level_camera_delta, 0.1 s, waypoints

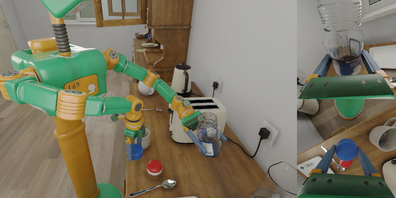R -53 537 508, -1 100 1, 43 0 90, 65. L 229 428 440, 43 19 -88, -88 29 -37, 73. Camera 1419, 0 49 87, 100 -1 0

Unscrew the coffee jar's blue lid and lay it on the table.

R501502501500500499490 L501499500500500500490
